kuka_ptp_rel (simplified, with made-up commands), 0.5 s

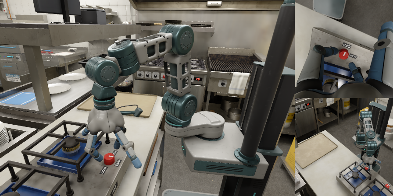R joints -25 -22 4 108 0 69 -14, 441 311 1022, 0 0 -100, 50 86 0, 51, tips 0 -35 158, 124 0 139, 0 35 157, -123 0 139. Torso joints 583. Base. Camera 269 750 1400, 10 -92 -39, -99 -12 2

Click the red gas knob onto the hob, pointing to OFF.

PTP_REL {A1 0.03, A2 -0.16, A3 -2.20, A4 -0.43, A5 0.06, A6 2.59, A7 0.07}
GRIP(49.9)
SET_middle({middle_x 0.0, middle_y -2.1, middle_z 0.1})
